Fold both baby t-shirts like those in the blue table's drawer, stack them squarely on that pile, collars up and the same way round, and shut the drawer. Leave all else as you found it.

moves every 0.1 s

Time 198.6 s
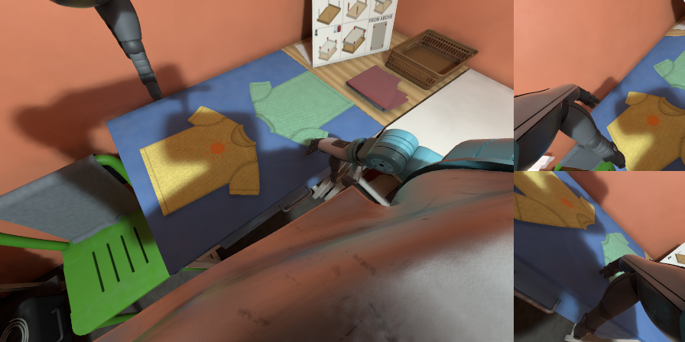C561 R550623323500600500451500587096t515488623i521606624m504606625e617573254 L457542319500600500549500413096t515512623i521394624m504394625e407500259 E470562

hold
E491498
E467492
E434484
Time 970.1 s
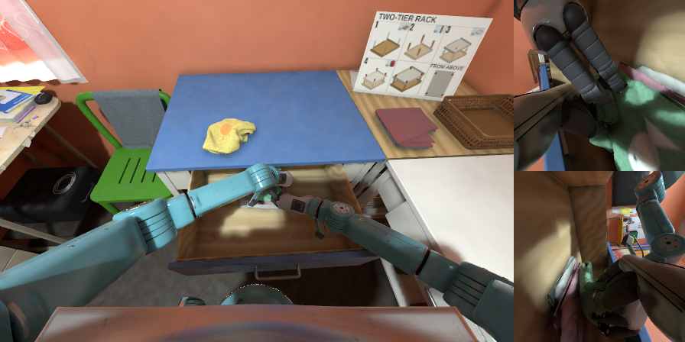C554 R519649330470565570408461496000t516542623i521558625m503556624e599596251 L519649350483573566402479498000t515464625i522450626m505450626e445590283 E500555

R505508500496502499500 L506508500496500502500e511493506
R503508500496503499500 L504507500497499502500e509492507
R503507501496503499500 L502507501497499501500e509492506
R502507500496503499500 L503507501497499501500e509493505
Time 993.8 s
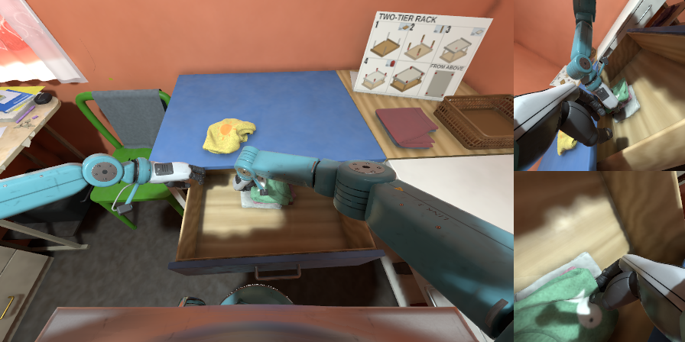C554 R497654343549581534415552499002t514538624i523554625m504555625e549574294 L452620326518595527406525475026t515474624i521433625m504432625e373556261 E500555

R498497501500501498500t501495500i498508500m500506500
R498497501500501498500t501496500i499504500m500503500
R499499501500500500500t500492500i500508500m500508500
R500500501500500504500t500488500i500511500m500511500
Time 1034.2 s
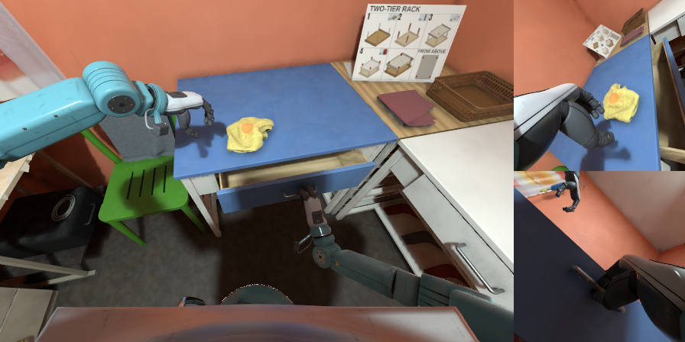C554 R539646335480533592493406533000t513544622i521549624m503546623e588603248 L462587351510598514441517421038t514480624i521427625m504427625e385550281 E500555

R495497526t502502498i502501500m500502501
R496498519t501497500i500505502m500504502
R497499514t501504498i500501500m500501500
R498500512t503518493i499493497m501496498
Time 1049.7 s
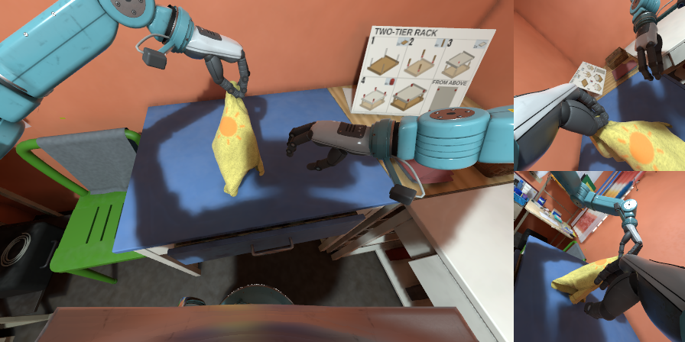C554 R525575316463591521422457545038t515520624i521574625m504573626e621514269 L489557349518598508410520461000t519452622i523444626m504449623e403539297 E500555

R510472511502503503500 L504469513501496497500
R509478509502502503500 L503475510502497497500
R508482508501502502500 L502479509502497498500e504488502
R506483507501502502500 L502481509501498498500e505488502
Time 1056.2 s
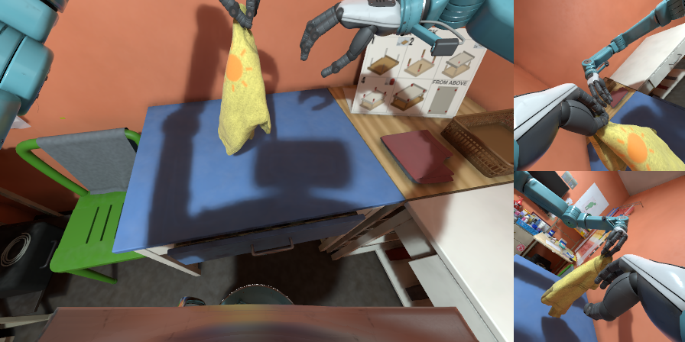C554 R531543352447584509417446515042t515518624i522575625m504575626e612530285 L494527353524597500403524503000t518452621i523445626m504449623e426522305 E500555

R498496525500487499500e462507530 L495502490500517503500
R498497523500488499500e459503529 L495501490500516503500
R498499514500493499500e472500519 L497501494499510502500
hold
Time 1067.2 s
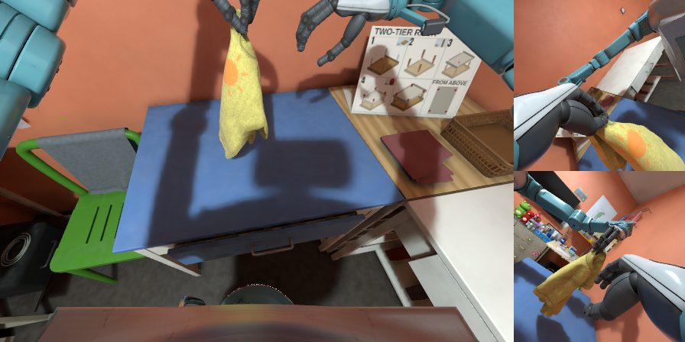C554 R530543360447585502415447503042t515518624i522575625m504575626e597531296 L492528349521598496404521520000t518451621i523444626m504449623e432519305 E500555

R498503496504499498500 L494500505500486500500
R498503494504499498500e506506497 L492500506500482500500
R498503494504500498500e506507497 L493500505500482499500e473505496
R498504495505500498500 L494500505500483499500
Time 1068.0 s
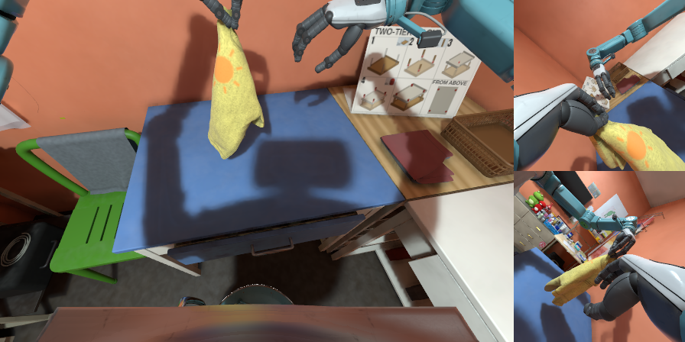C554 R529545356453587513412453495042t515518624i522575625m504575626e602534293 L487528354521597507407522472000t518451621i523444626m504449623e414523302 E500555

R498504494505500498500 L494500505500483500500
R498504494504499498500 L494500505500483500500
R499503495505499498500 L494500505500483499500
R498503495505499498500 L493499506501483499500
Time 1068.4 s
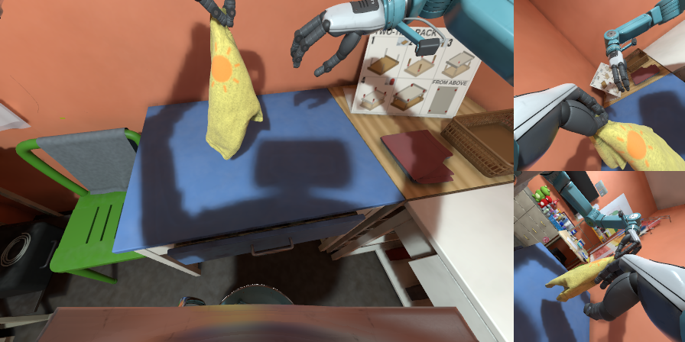C554 R528547354456588519410456491042t515518624i522575625m504575626e604534292 L484528357520597512417523450000t518450621i523444626m504449623e409523299 E500555

R498503495505500498500 L493499506501483499500e491493495
R498504495505500497500 L494500505500482500500e490492493
R499503495505499497500 L494500505500482500500
R498503495504499498500 L494500505500483500500
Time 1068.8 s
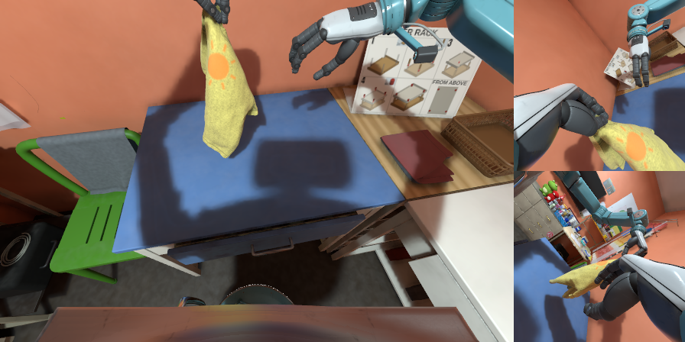C554 R527548352459588525409461487042t515518624i522575625m504575626e606534290 L481527359516597517432524430000t519450621i523444626m504449623e405520297 E500555

R498503495504499498500 L494500506500483499500
R498504494505500498500 L494500506501483499500
R498504494505500498500 L494499505501482500500
R495504495505500498500 L494500504500482500500
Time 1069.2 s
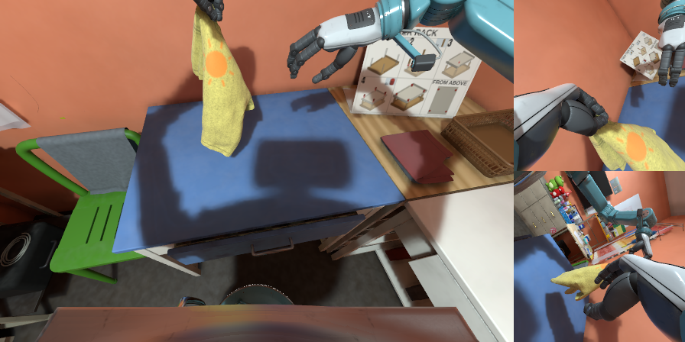C554 R526550350461587531408464484042t515518624i522575625m504575626e609535288 L478527362512597521452524416000t518450621i523443626m504449623e404518296 E500555

R492503495506500498500 L495500504499482500500
R490503495507500498500 L495500505499481500500
R490503494507500498500 L495499504500481500500
R490503494507500499500 L494499504500481500500
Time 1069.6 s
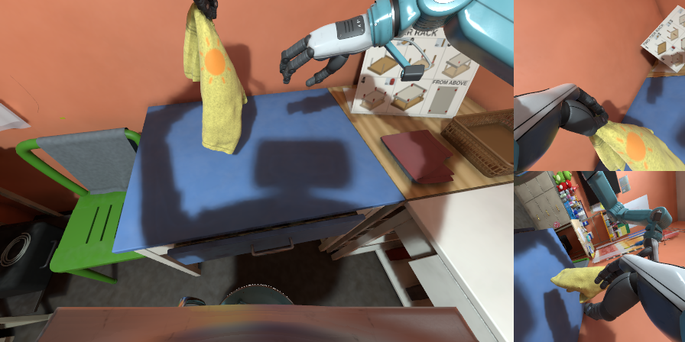C554 R522551348464585539407469481042t515518624i522575625m504575626e609535287 L476527364507597523476524406000t519450621i523443626m504449623e407515297 E500555

R489502494507500499500 L494500504499481500500e510490502
R490503495507500498500 L494500504499481500500e512489502
R490503495507500498500 L495500504500481501500e514491503
R490503494507500499500 L495500504500481501500e514493503
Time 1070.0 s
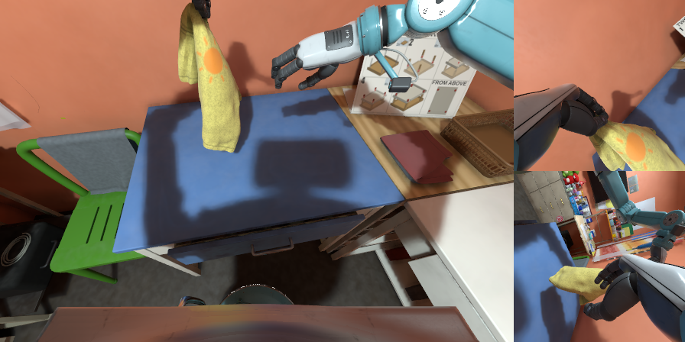C554 R518552346466581547406473479042t515518624i522575625m504575626e610534287 L473528366500597523502523403000t519450621i523443626m504449623e412511298 E500555

R490503494507500499500 L495500505499481500500e516492503
R490503495507500499500e501495499 L495500505499481500500
R489504495506500498500 L495500505499482500500
R490503494507501498500 L495499504500482500500
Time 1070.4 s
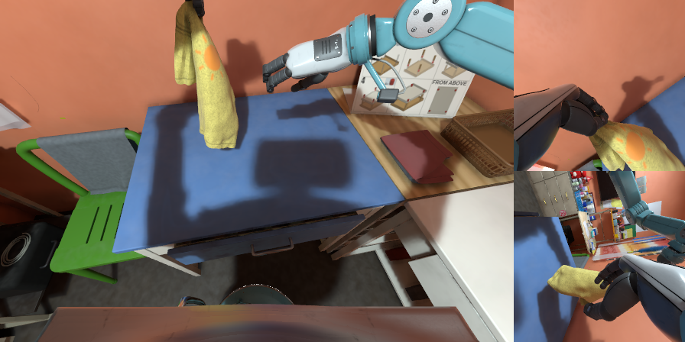C554 R514553345468577555405477476042t515518624i522575625m504575626e610533287 L471528368495598521528522407000t519450620i523443626m504449623e418508299 E500555

R490504494507500499500 L494501504500481500500
R490503495507500499500 L494500505499481501500
R490503495507500499500 L495500505499481501500
R489503494507500498500 L495499504500481500500
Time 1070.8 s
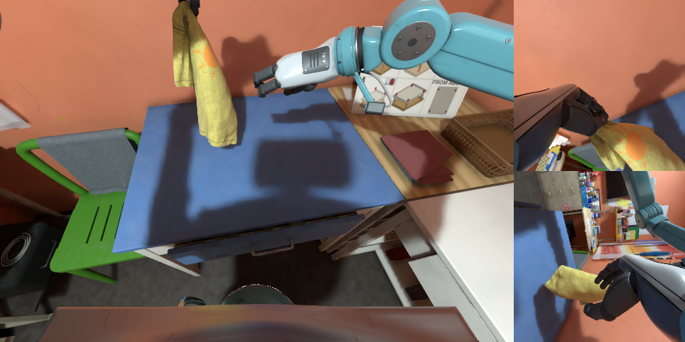C554 R510555343469571563405482475042t515518624i522575625m504575626e610532287 L468528369489598518552521417000t519450620i523443626m504449623e427507300 E500555

R488503494507500498500 L495500504500482500500
R478503494509500499500 L496500504500484500500
R467504495512500500500 L499500503500486500500e521494499
R460504495514500500500 L500500502500488500500
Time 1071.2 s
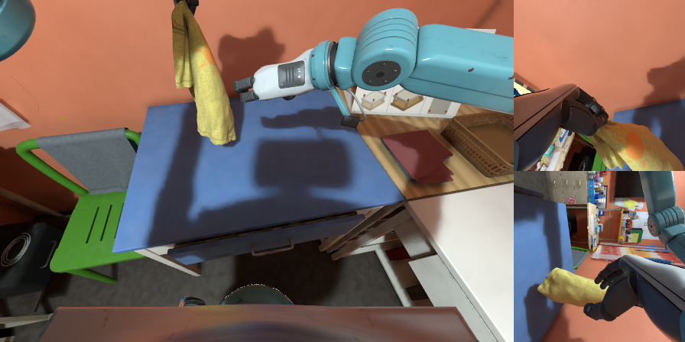C554 R499556341471562573405487473042t515518624i522575625m504575626e605531291 L467527370486598515570521431000t519450620i523443626m504449623e436505301 E500555

R459503495514500500500 L500500502500488500500e521494498
R460503495514500500500 L500500503500488501500
R463503496513500500500 L500499502500489501500
R476501497509500500500 L500500501500493500500
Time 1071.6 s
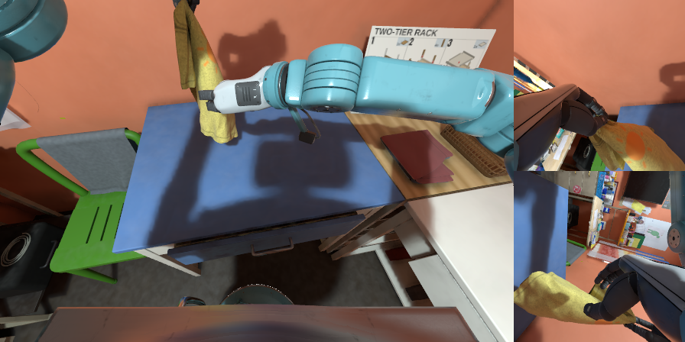C554 R483557339471548583405493471042t515518624i522575625m504575626e592538299 L467528371483598512580521443000t519450620i523443626m504449623e445504300 E500555

R491500499
Lt501478488
hold
hold
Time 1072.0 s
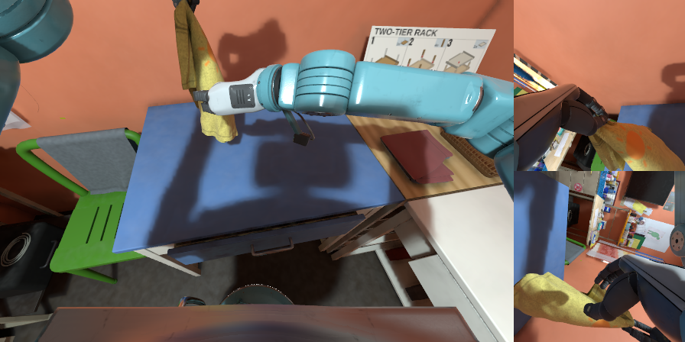C554 R483556339471547583405493471042t515518624i522575625m504575626e590540299 L467528371483598512580521444000t519449621i523443626m504449623e446504300 E500555

hold
hold
hold
hold
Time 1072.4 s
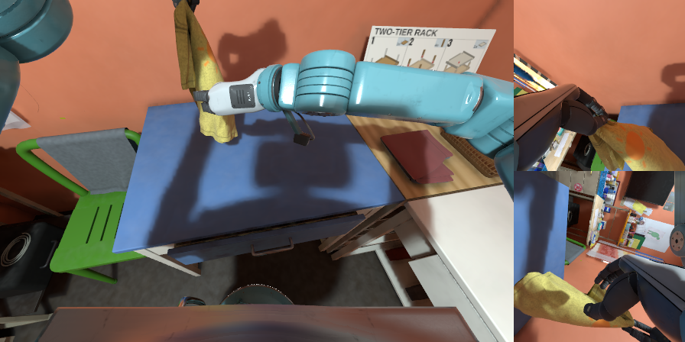C554 R483556339471547583405493471042t515518624i522575625m504575626e590540299 L467528371483598512580521444000t519449621i523443626m504449623e446504300 E500555

hold
hold
hold
hold
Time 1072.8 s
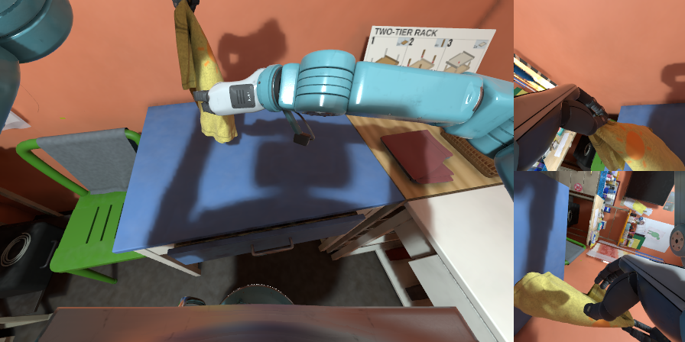C554 R483556339471547583405493471042t515518624i522575625m504575626e591540299 L467528371483598512580521444000t518449621i523443626m504449623e446504300 E500555

hold
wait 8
E503492
E511469
E521440
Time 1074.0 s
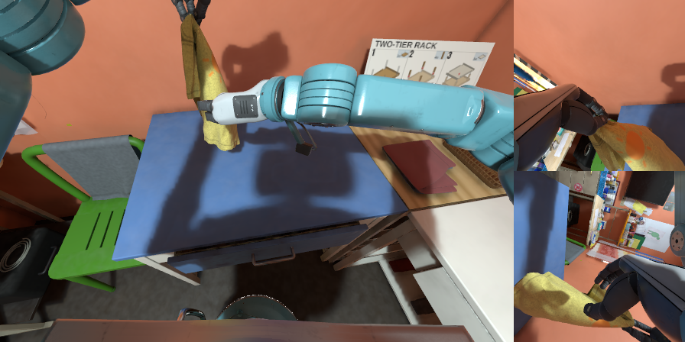C550 R485558339473547584404493473042t515518624i522575625m504575626e592541296 L470529371483598512579521442000t518449621i523443626m504449623e448506300 E501551

E528420
E528420
E520443
hold
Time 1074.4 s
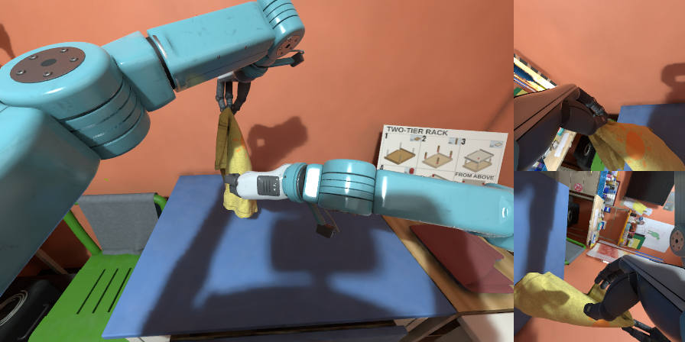C533 R497564336482547587402493483042t515518624i522575625m504575626e598547282 L485535370485598514572521434000t518449621i523443626m504449623e455512302 E507533

hold
hold
hold
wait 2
R487497498502503500500 L496500500500496500500
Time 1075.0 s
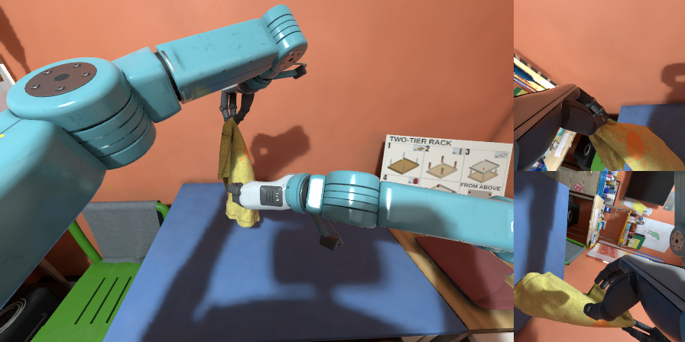C531 R498564336483547587401493484042t515518624i522575625m504575626e599548281 L487535369485598514572521433000t518449621i523443626m504449623e456512302 E508532

R475495495504505500500 L491500499500493500500
R468493493505506500500 L488500499500491500500
R469493493505506500500e465503515 L487500499500491500500
R469493493505506500500 L489500499500491500500
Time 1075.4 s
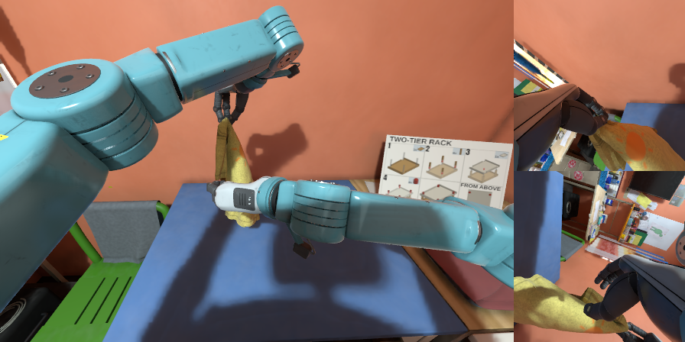C531 R487562334490542590401494492042t515518624i522575625m504575626e587550287 L482535369484598513579521442000t518449621i523443626m504449623e457513302 E508532

R469493494505506500500 L488500499500491500500e503497499
R469493494505506499500 L488500499500491501500e503495496
R470493495505506499500 L488500499500491501500e504493495
R472495501505506499500 L490500498500491500500
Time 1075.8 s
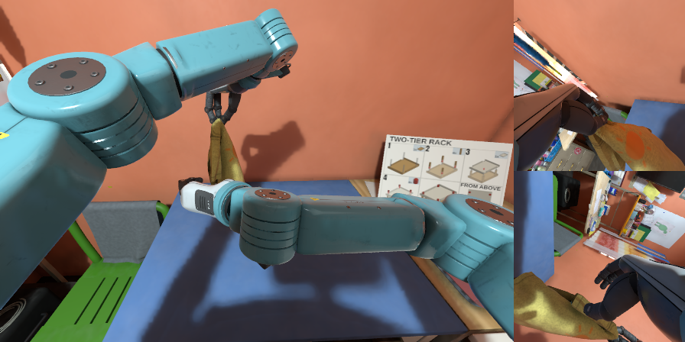C531 R474558331498535594400495500042t515518624i522575625m504575626e570550291 L477536369481598510585521453000t519449621i523443626m504449623e458511301 E508532

R474497508505506500500 L492499499500491500500
R475497513504507500500e467491502 L492501499499492500500e509499497
R476497514504507499500e468484501 L492501499500492500500e508498497
R476497514504506499500e468486500 L492499499500492500500e508500496
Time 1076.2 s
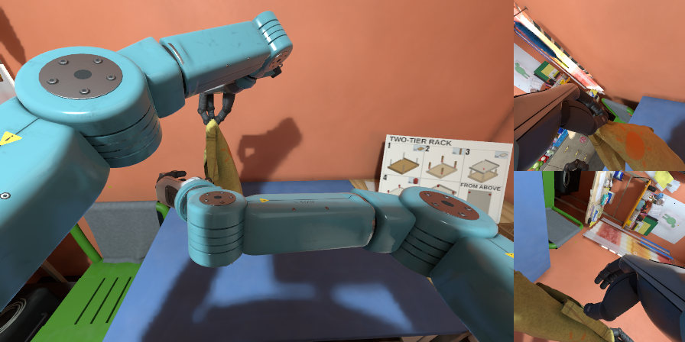C531 R464557336508529595401496510042t515518624i522575625m504575626e556547293 L474536368481598508591521463000t518449621i523443626m504449623e461511300 E508532

R477498512504505499500 L493499499500493500500e510502497
R486498508 L496499500500495500500
R494499502501501500500
hold
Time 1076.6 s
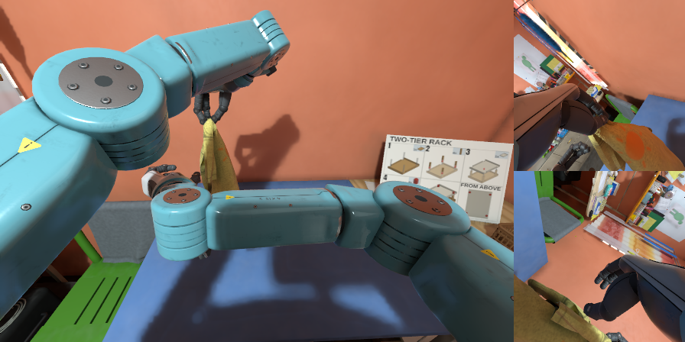C531 R458556340513526596401496514042t515518624i522575625m504575626e548545292 L472535368480598506593520470000t518449621i523443626m504449623e464511299 E508532

hold
hold
hold
hold
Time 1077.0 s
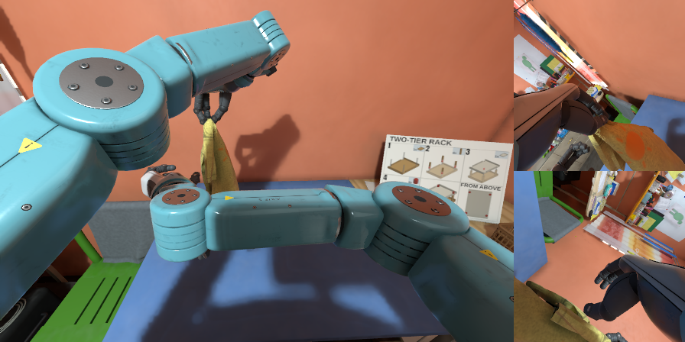C531 R458556339513526596401496514042t515518624i522575625m504575626e548545292 L472535368480598506593521470000t518449621i523443626m504449623e464511299 E508532

hold
hold
hold
hold
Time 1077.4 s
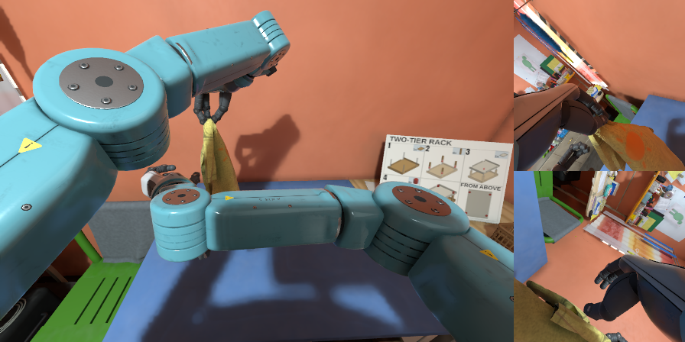C531 R458556339513526596401496514042t515518624i522575625m504575626e548545292 L472535368480598506593521470000t518450621i523443626m504449623e464511299 E508532

hold
Lt501478487
hold
hold
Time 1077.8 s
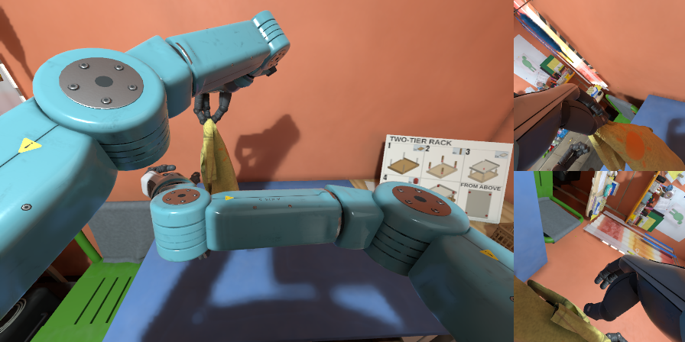C531 R458556339513526596401496514042t515518624i522575625m504575626e548545292 L472535368480598506593521470000t518450621i523443626m504449623e464511299 E508532

hold
hold
hold
hold
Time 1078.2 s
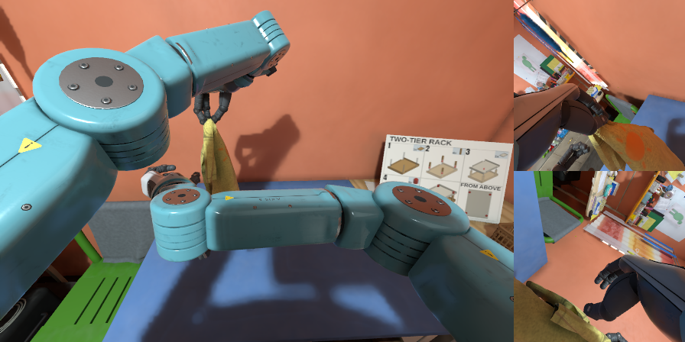C531 R458556339513526596401496514042t515518624i522575625m504575626e548545292 L472535368480598506593521470000t518450621i523443626m504449623e464511299 E508532

hold
hold
hold
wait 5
R500503507t500504500i500497500m500496500
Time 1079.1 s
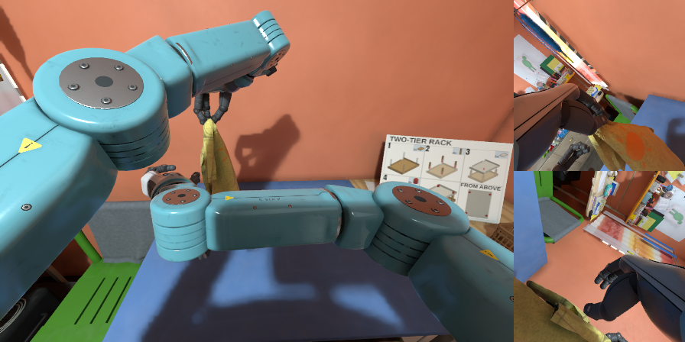C531 R458556339513526596401496514042t515518624i522575625m504575626e548545292 L472535368480598506593521470000t518449621i523443626m504449623e464511299 E508532

R500505513500499500500t500505500i500498500m500498500
R500506516500498500500t501514498i499492499m500495499
R500506516t500501500i500499500m500499500
R499506515500498500500t500508498i500494499m500496499
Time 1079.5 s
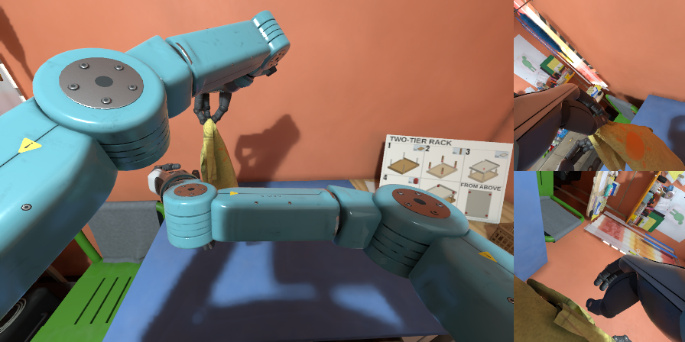C531 R458558345511526596401496513028t516527623i521570625m504571625e548547292 L472535368480598506593521470000t518449621i523443626m504449623e464511299 E508532

R499506515t499495501i500502501m500501500
R502505518
R504505520t500494501
R505505521
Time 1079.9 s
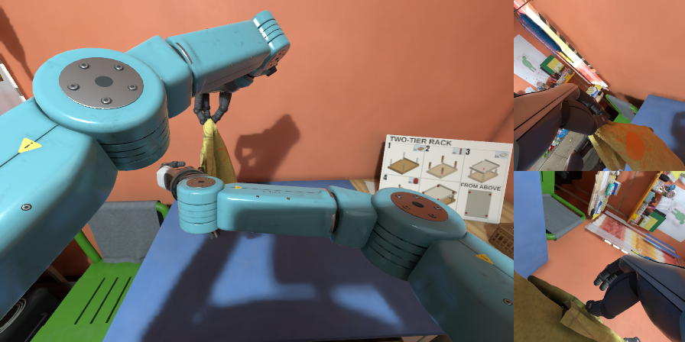C531 R458560353510526596401496512033t515523624i521572626m504572625e549548292 L472535368480598506593521470000t518449621i523443626m504449623e464511299 E508532

R504505521
R502504518
R499503514
R497502513e494497499
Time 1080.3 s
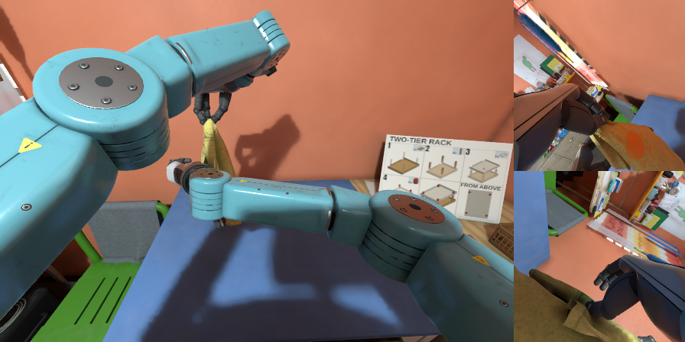C531 R459562360510526596401496512035t515522624i521572626m504572625e548549292 L472535368480598506593521470000t518449621i523443626m504449623e464511299 E508532

R497501512
R499501508
hold
hold
